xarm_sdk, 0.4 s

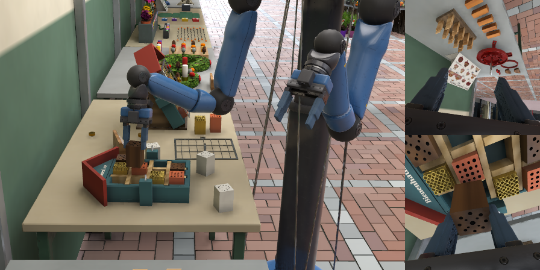R 431 -427 172, 24 8 -97, -32 95 -1, 48. L 555 132 405, 69 -12 -71, 17 99 0, 72. Base. Camera 1655 456 797, -83 -43 -36, -47 88 2
right.set_servo_cartesian([430.8, -427.4, 172.4, -179.6, 14.6, -161.0])
right.set_gripper_position(431)
left.set_servo_cartesian([554.9, 132.2, 405.5, -180.0, 44.8, 170.2])
left.set_gripper_position(652)
base.move(0.0, 0.0, 0.0)

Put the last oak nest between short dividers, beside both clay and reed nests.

right.set_servo_cartesian([453.1, -406.3, 139.8, -179.8, 14.8, -152.0])
right.set_gripper_position(341)
left.set_servo_cartesian([554.6, 132.1, 405.6, -180.1, 44.7, 170.2])
base.move(0.1, 0.1, 0.0)
